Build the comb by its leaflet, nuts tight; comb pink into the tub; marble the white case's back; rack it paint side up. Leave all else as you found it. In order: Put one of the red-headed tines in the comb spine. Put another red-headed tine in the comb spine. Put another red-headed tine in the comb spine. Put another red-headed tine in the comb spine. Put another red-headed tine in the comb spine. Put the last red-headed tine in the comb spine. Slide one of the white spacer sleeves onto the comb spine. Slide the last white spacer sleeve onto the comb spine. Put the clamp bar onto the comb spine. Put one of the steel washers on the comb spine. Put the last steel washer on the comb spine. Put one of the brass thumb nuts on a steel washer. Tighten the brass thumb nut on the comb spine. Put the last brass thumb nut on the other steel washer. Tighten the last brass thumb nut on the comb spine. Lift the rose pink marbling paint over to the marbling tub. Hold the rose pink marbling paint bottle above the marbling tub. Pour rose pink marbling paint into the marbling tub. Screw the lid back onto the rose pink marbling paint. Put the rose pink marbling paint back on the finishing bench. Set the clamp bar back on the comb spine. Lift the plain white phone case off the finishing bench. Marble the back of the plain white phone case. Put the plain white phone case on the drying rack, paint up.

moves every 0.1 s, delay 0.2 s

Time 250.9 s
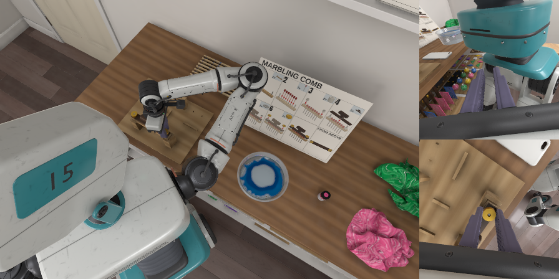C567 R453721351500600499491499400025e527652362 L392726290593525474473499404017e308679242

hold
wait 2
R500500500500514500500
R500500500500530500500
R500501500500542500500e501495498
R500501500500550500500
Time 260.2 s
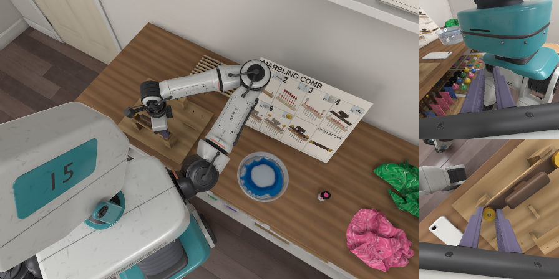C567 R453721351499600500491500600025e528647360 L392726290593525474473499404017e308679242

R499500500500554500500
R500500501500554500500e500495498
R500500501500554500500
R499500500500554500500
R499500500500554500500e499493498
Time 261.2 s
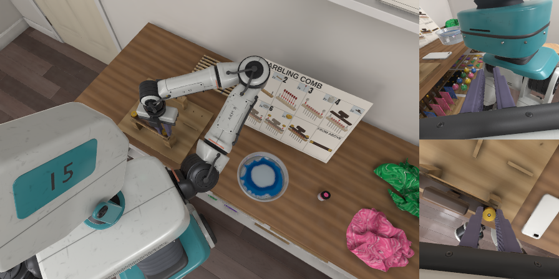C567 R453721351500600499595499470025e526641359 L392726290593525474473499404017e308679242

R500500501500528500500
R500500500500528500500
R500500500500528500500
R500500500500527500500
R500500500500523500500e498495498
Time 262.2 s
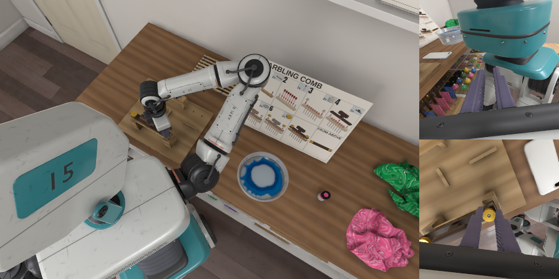C567 R453721351500600499542499409023e526638358 L392726290593525474473499404017e308679242

hold
hold
hold
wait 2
R500499500
R500493500
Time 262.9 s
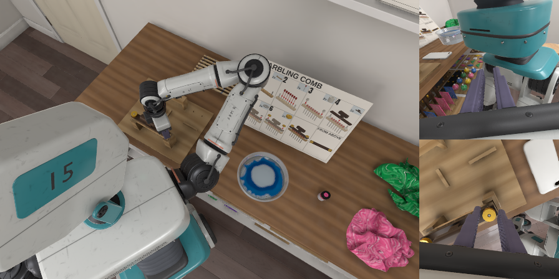C567 R453721351500600499540499409034e526638358 L392726290593525474473499404017e308679242

R500486500
R500483500
R500484500
R500491500
hold
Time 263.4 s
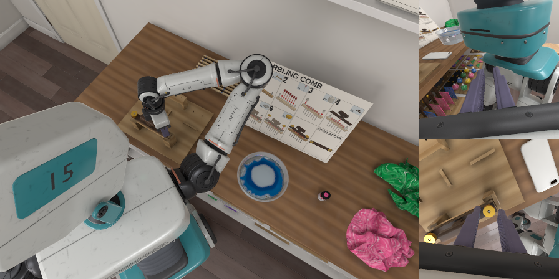C567 R453715351500600500540500408034e527637357 L392726290593525474473499404017e308679242

hold
R500503501500489500500
R500506501500476500500
R500508500500465500500e499505503
R500510499500459500500e499505503
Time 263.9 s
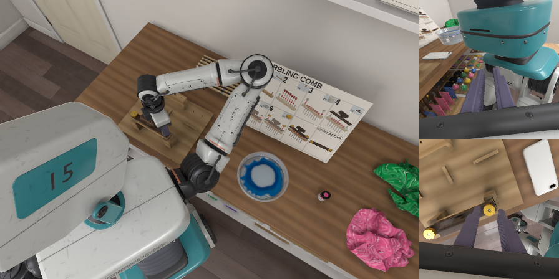C567 R453714351500600500551500414034e527637356 L392726290593525474473499404017e308679242

R500511500500456500500e499507504
R500510500500456500500
R500508500500463500500
R500506500500472501466
R500504500500484501500
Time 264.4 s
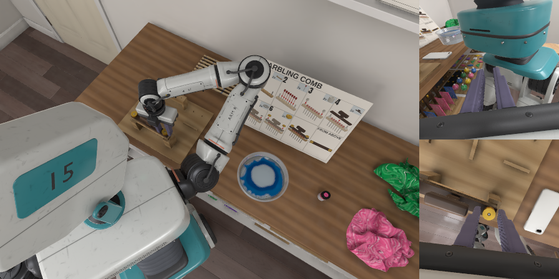C567 R453720351501600499597499474034e526640359 L392726290593525474473499404017e308679242

hold
hold
hold
hold
hold
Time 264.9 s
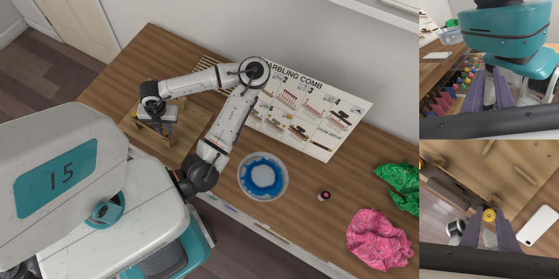C567 R453721351500600500600500494025e527642359 L392726290593525474473499404017e308679242

hold
R500500500500507500500
R500500500500514500500
R500500500500521500500e498494498
R500500500500527499500
R500500500500529499500
R500500501500529500500
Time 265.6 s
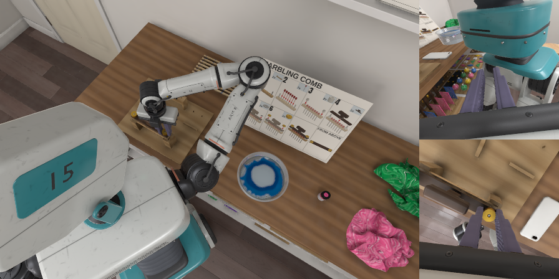C567 R453721351500600500597500476024e527641359 L392726290593525474473499404017e308679242

R500500501500527500500
R500500500500522500500
R500500500500514500500
hold
hold
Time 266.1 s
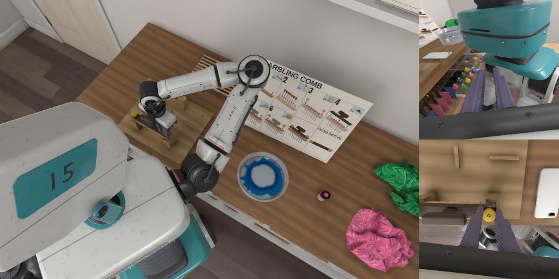C567 R453721351500600500576499436023e526640359 L392726290593525474473499404017e308679242

R500500501500503500511
hold
hold
hold
hold
hold
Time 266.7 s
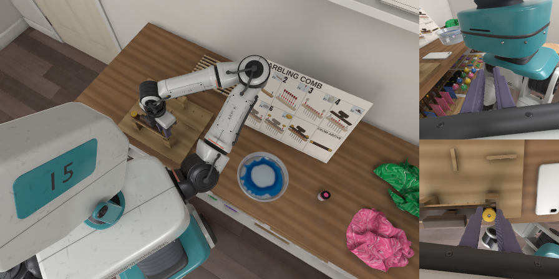C567 R453721351500600499574499432034e526640359 L392726290593525474473499404017e308679242

R500499499
R500493499
R500486500
R500483500
R500484500
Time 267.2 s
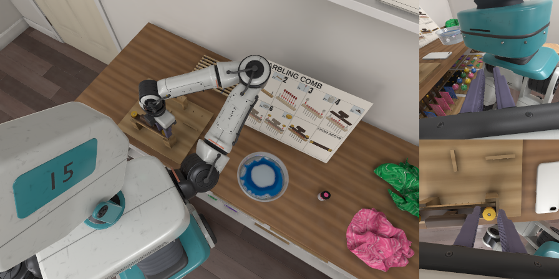C567 R453719351500600500573500431034e526640358 L392726290593525474473499404017e308679242

R500490500
hold
hold
hold
R500496500 L500494500
R500491500e500494497 L500485500
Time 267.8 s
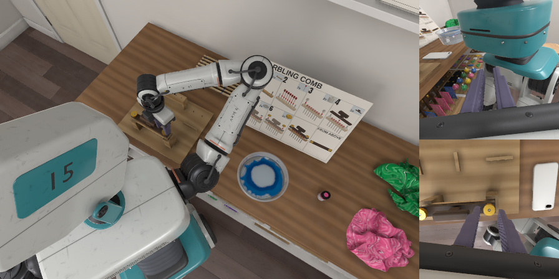C567 R453713351500600499573499431034e527638357 L392726290593525474473499404017e308679242

R500485500 L500473500
R500480500 L500462500
R500481500 L500453500
R500487500 L500448500
R500493500 L500451500
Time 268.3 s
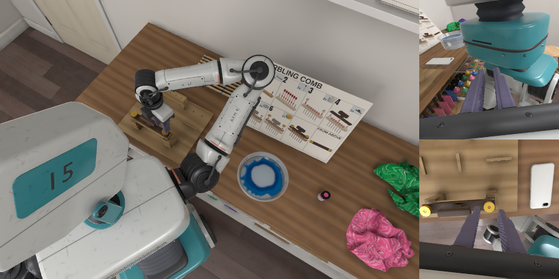C567 R453707351500600500573500431034e528636355 L392715290593526474473499404017e308675239

L500457500
Re499500500 L500469500e500488499
L500481500
L500491500
hold
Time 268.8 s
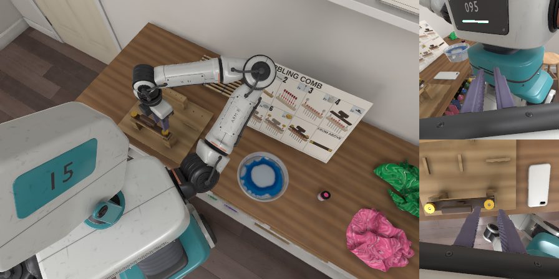C567 R453703351500600500573499431034e528635355 L392691290593526474473500404017e307667236

hold
hold
B500500499
B500500493
B500500486
B500500478
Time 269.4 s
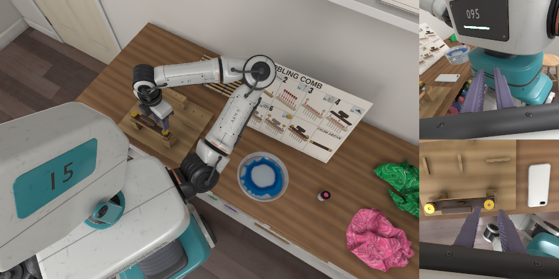C567 R453703351500600499572499431034e528635354 L392688290593525474473499404017e307666237

B500500471
B500500464
R501500500 B500500457
B500500451
B500500445
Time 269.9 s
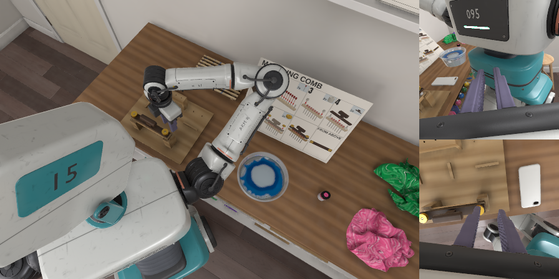C567 R462703350500600499566499425034e537635347 L395688295590525465464499407017e306666249

B500500440
B500500435
L501500500 B500500430
B500500427
B500500424
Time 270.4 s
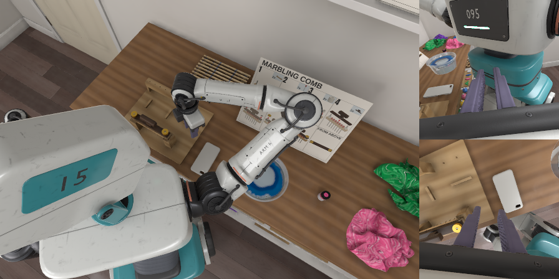C567 R482703343500600499548499412034e554635324 L405688304581525446445499417017e308666279

B500500421
B500500419
R501500499 B500500418
B500500418
R500500500 L500500500 B500500418
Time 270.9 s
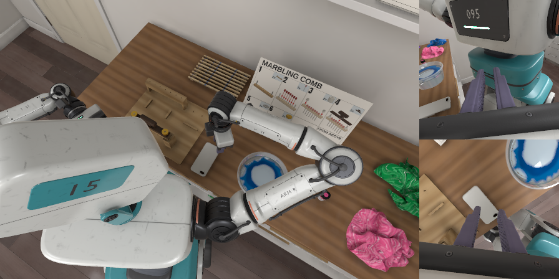C567 R509703326500600500517500401034e572635280 L423688314559525423421499439017e326666325

B500500419
B500500421
B500500423
B500500426
B500500429
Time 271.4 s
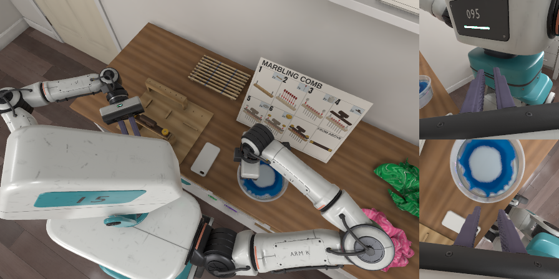C567 R527704302500600500486500401034e573635239 L442688318532525409406499466017e353666358

B500500434
B500500438
B500500444
B500500450
B500500456
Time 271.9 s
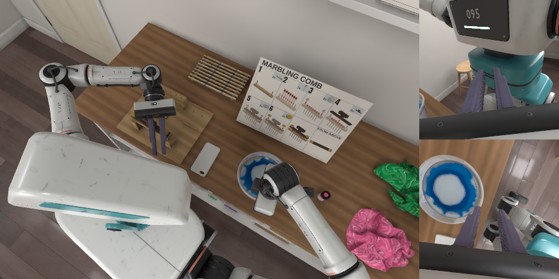C567 R537703279500600500461500408034e565635208 L459688316508525404400499492017e381666377

B500500462
R500500501 B500500469
B500500476
B500500483
L499500501 B500500491
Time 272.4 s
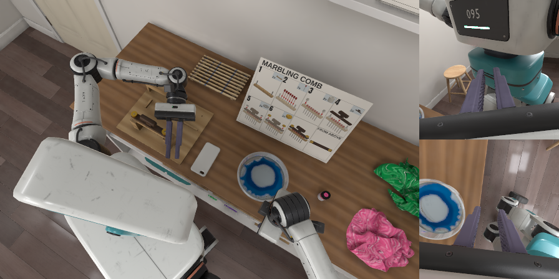C567 R539703266500600500448500414034e559635194 L467688313494525403400499506017e396666384

hold
R499500501
hold
R500500500
hold
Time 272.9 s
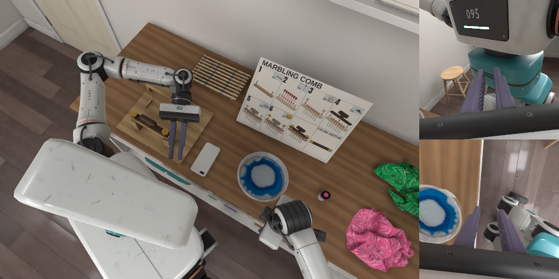C567 R539703263500600500446499416034e557635190 L468688313491525404400499509017e400666385

hold
R506502503500502500512
R514505506500504500500
R525509510500508500500
R536511515500511500500
R544514518500514500500
